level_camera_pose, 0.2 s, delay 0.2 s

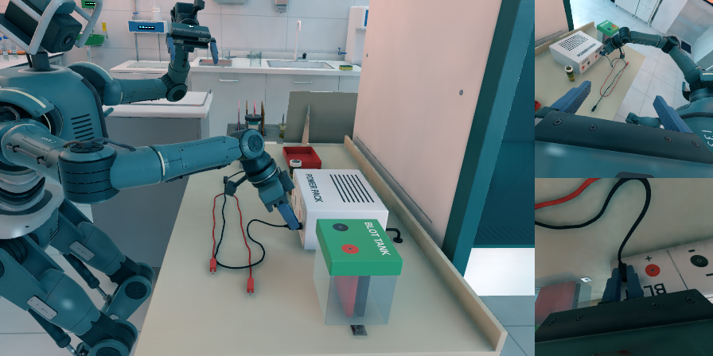R 72 437 782, 52 86 3, -6 0 100, 12. L -200 135 1166, 26 52 -81, -93 -10 -36, 110. Base. Camera 1344, 1 39 92, 100 -4 0
R518609445552586503494500600012 L450534542526552419407490464110 B500500500

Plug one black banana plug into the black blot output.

R520609445553585503494501600000 L451534542526552419407490464110
